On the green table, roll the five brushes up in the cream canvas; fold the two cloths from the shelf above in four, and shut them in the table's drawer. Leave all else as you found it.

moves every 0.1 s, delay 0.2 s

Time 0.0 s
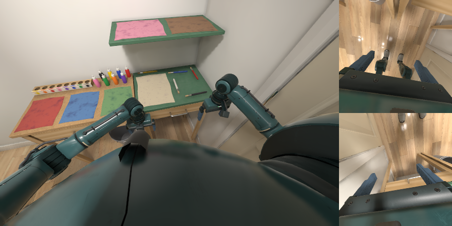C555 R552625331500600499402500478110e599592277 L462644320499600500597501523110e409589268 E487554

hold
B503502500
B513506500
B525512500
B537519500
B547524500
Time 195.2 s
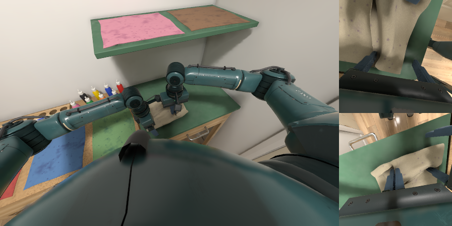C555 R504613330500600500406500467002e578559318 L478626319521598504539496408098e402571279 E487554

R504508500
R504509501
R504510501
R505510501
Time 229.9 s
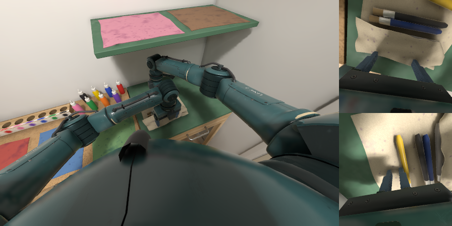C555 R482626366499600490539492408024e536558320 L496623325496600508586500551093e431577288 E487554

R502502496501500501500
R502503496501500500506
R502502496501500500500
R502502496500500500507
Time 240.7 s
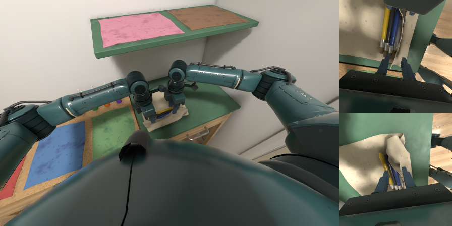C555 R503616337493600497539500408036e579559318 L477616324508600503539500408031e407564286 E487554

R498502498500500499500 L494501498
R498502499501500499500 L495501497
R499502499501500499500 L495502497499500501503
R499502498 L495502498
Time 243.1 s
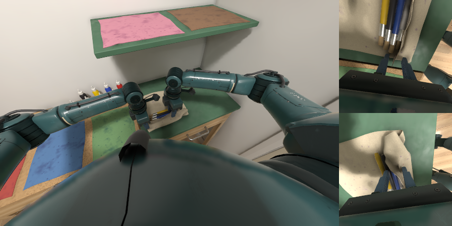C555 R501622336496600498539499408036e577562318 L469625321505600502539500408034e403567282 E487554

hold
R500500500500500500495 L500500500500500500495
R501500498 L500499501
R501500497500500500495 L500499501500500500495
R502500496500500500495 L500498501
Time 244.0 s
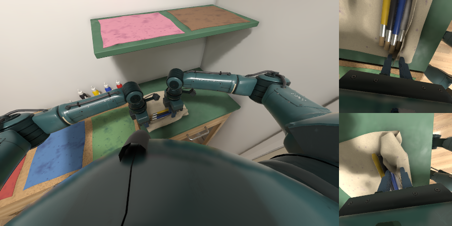C555 R502622334495600498539500408021e578562317 L469625321505600502539500408020e403567282 E487554

L500500500500500500495
R500500500500500500495
L500500500500500500497
R499500500500500500497
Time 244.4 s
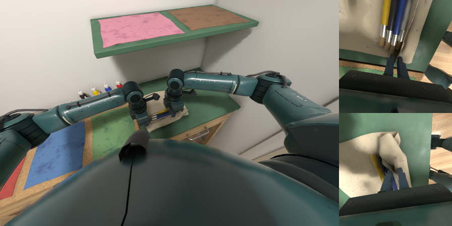C555 R503622334495600498539500408011e578562317 L469625322505600502539500408010e403567282 E487554

L500500500500500500497
R500500500500500500497
hold
hold
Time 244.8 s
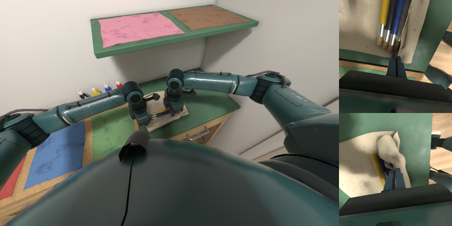C555 R502622334496600498539499408003e578562317 L469625322505600502539500408002e403567282 E487554

hold
L500500500500500500504
R500500500500500500504
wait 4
R500499500 L500498500
R501497500 L500497500
R501495501 L500494500
R501493502 L501492500
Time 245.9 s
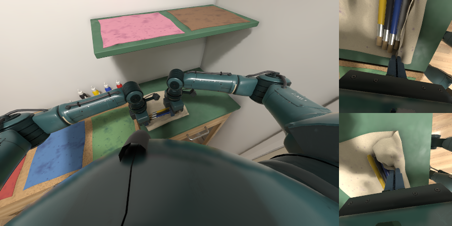C555 R502622334495600498539500408003e578562317 L469624322505600502539500408002e403567282 E487554

R501493502 L501491500
R502492501 L501491500
R502492501 L501490501
R501492502 L501490501
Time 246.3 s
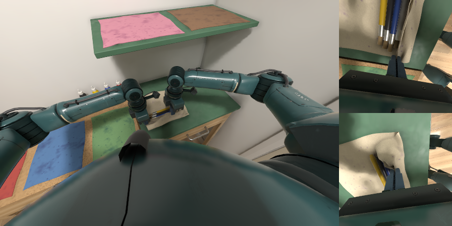C555 R503620334495600498539500408003e578561317 L470622322505600502539500408002e403566282 E487554

R501492502 L501490501
R502492502 L501490500
R502493501 L501491500
R502493501 L501492500
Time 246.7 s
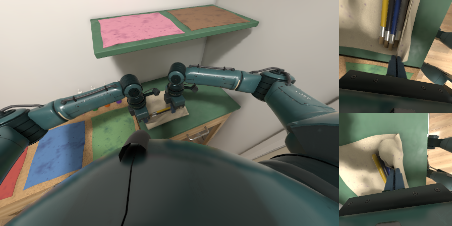C555 R503616335495600498539500408003e579560318 L470617322505600502539500408002e403564283 E487554

R501495501 L501494500
R501497501 L501495500
hold
hold
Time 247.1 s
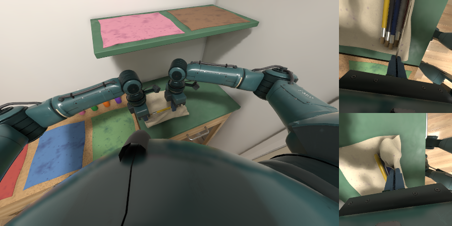C555 R504613335495600498539500408003e580558318 L471614322505600502539500408002e403563284 E487554

R500499500
hold
hold
hold
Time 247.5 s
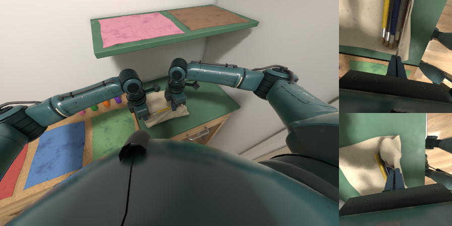C555 R504613335495600498539500408003e580558318 L471613322505600502539500408002e403562284 E487554

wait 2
R500501501 L499500501
R500501502498500499500 L499500502499500499500
R499501503497500499500 L499501503497500499500
R499501504497500498500 L498501504496500498500
R499501503497500498500 L498501505497500498500
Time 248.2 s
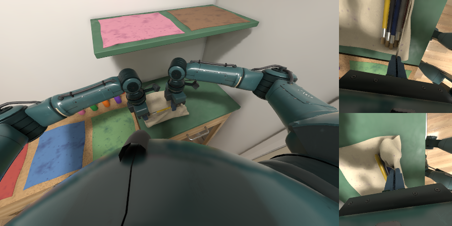C555 R504613336496600496539498408003e579558318 L470613323506600501539498408002e403562284 E487554

R498501504496500498500 L498500505497500498500
R498501504496500498500 L499501504496500499500
R499501504497500498500 L499501504496500499500
R499502504497500499500 L499500505497500498500
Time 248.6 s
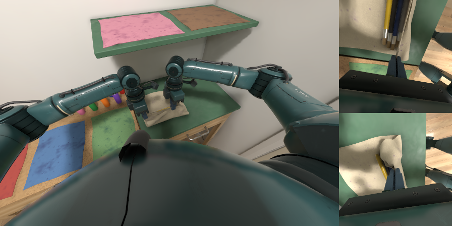C555 R503614338499599490539491408003e575558319 L470614325508600494539492408002e404563285 E487554

R499502504496500499500 L498500505497500498500
R498501503496500498500 L498501504496500498500
R498501503497500498500 L498501504496500499500
R499501504497500498500 L499501504496500499500
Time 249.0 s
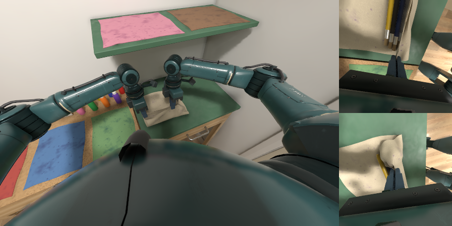C555 R502614339501599485539486409003e572558320 L469614327511599489539486409002e405563285 E487554

R499502504496500499500 L499501505497500498500
R498502503496500499500 L499501504497500498500
R499502502496500498500 L498502504496500498500
R499502502496500498500 L499503504496500498500
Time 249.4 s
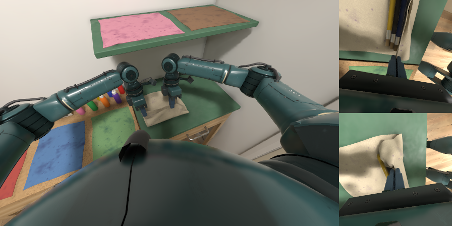C555 R502615341503598480539480410003e569558321 L468615328513598485539481410002e406563286 E487554

R499503503496500498500 L499503503496500498500
R499504502496500498500 L499504503496500499500
R499504502496500498500 L499504503496500498500
R500504502496500498500 L499504502496500498500
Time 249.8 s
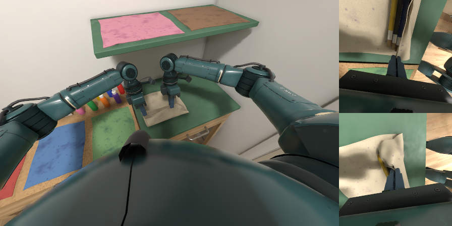C555 R501616342505597474538474411003e566559321 L468616330515597479538475411002e408563287 E487554

R499504502496500498500 L499504503496500498500
R499504502496500498500 L499504503496501498500
R500504502496500498500 L499504502496500498500
R499503501496500498500 L499504502496500499500
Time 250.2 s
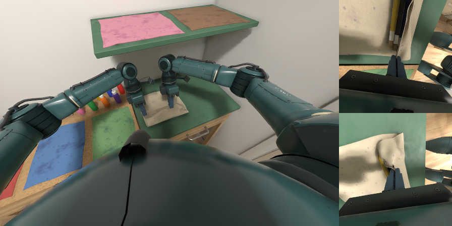C555 R501618342508595469537468413003e562559322 L468617331518595474537469413002e410564288 E487554

R499503501496500498500 L499504503496500499500
R500503502496500499500 L500503503496500498500
R500503502497500499500 L499502503496500498500
R499502501498500499500 L499502502
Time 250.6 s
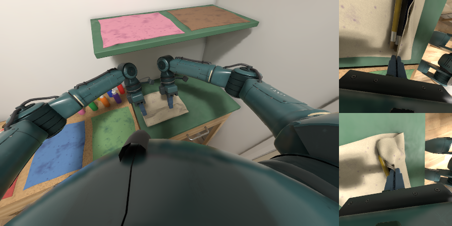C555 R501619343510592462536461415003e557560322 L467619332520592467536462415002e413565289 E487554

L500501501499500500500
hold
R501500500
hold
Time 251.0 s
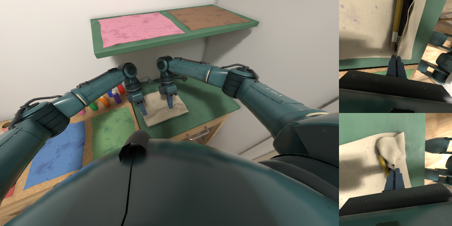C555 R500620343511591461536459416003e555560322 L467620333521591465536460416002e415565289 E487554

hold
R500500500500500500510
R500500500500500500505
R500500500500500500507
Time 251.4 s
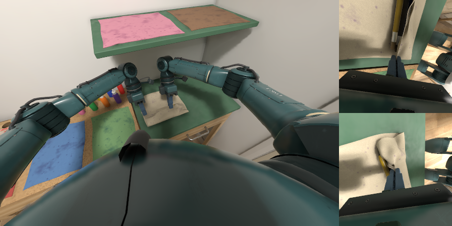C555 R501620343511591461536460416008e556560322 L467620333521591465536460416002e415565289 E487554

hold
hold
R500499500
R500499500500500500505
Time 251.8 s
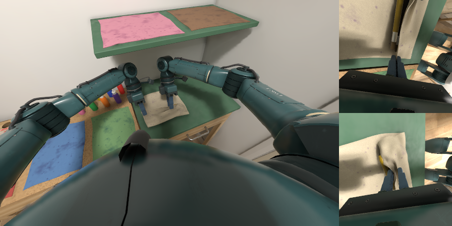C555 R501620343511591461536460416015e556560322 L467620333521591465536460416002e415565289 E487554

R500498501
R499497502
R499495502
R499494502500500500504
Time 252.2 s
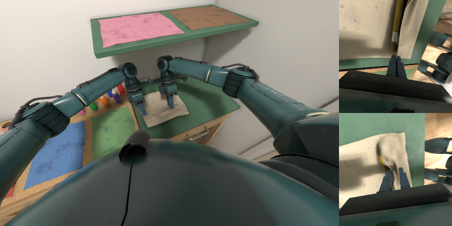C555 R501619344511591461536460416020e556560322 L467620333521591465536460416002e415565289 E487554

R500493503
R500492505500500500504
R504493506502500501500
R510495507505500502505e515493502
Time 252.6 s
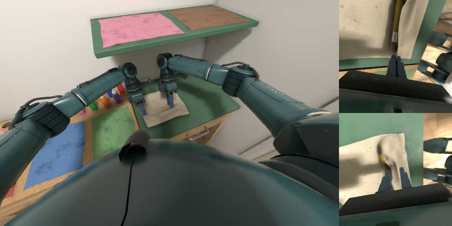C555 R500617345511591461536460416027e555559322 L467620333521591465536460416002e415565289 E487554

R517498509507500503500
R520499511509500504505
R522500512509500504500
R522500512509500504500
